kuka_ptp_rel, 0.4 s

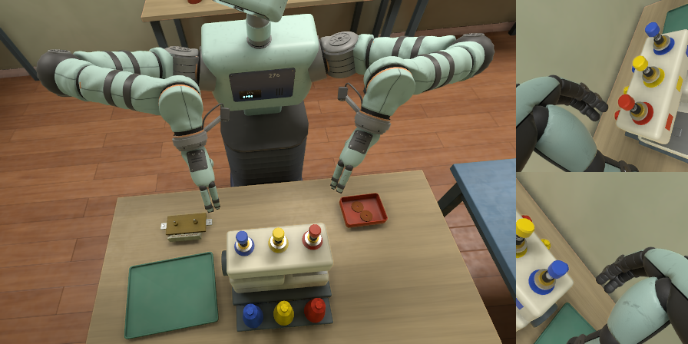R joints 127 74 -87 119 111 -85 92, 495 -139 355, 1 0 -100, 99 15 1, 60, tips 12 3 104, 20 76 105, 5 75 105. L joints 106 79 -63 118 118 -82 58, 484 150 361, 1 -1 -100, -83 55 -1, 60, tips 13 -3 105, 20 -76 105, 5 -76 105. Torso joints 186. Base. Camera 817 -31 903, -55 -1 -83, 7 100 -6

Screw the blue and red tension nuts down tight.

R: PTP_REL {A1 -2.84, A2 5.76, A3 2.89, A4 3.85, A5 1.42, A6 4.20, A7 -10.91}
R: GRIP(60.1)
L: PTP_REL {A1 -0.07, A2 1.35, A3 -0.83, A4 2.93, A5 -2.12, A6 -0.17, A7 4.55}
L: GRIP(60.4)
